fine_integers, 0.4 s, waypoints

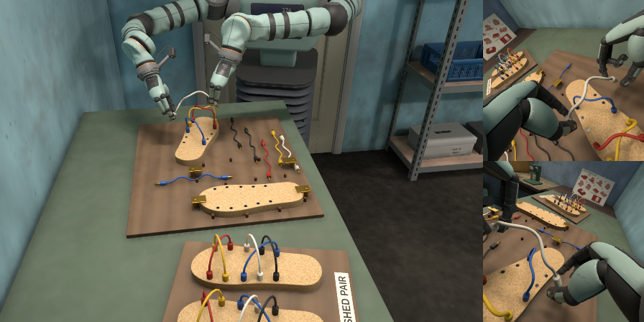R 648 -233 107, -12 39 -91, 97 26 -2, 14, tips 13 21 104, 13 58 105, 5 36 62. L 619 -122 139, -15 -26 -95, -99 0 15, 1, tips 13 -29 104, 13 -48 105, 6 -38 53. Base. Camera 1622 146 632, -82 -15 -56, -18 98 0
64831,-23327,10709,-16931,-21979,-3389,1382,1262,2081,10447,1289,5815,10545,514,3631,6228,61884,-12181,13934,20349,-19891,1106,91,1278,-2941,10374,1343,-4775,10497,570,-3810,5287,0,0,0

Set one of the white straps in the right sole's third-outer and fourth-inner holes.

64879,-23280,10865,-17827,-23728,-2086,1454,1276,2062,10449,1248,5821,10539,507,3661,6210,61884,-12181,13942,20347,-19890,1111,55,1451,-4178,9961,1544,-3589,10082,566,-3755,5344,5,-15,3
